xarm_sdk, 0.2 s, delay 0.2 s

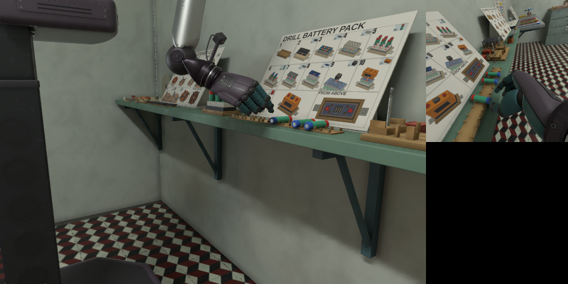R 430 -309 846, 76 -4 -65, -2 -100 4, 13, tips 15 27 124, 15 67 126, 7 43 74, -10 40 66, -22 39 60. Base. Camera -66 -871 907, 52 83 -19, 85 -53 0
arm.set_servo_cartesian([430.1, -308.8, 846.3, 176.7, -49.4, 1.4])
arm.set_gripper_position(114)
arm.move_thumb(15.4, 27.1, 124.3)
arm.move_index(14.8, 66.7, 125.7)
arm.move_middle(6.5, 43.3, 74.1)
arm.move_ring(-9.8, 40.0, 65.9)
arm.move_little(-21.7, 39.1, 59.6)
base.move(0.0, 0.0, 0.0)

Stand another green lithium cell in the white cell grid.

arm.set_servo_cartesian([429.0, -310.6, 844.6, 177.6, -49.8, 0.0])
arm.set_gripper_position(115)
arm.move_thumb(15.3, 27.3, 124.3)
arm.move_index(14.6, 66.3, 125.6)
arm.move_middle(6.4, 43.5, 73.5)
arm.move_ring(-9.9, 40.3, 65.5)
arm.move_little(-21.5, 39.0, 59.6)
base.move(0.0, 0.1, 0.0)
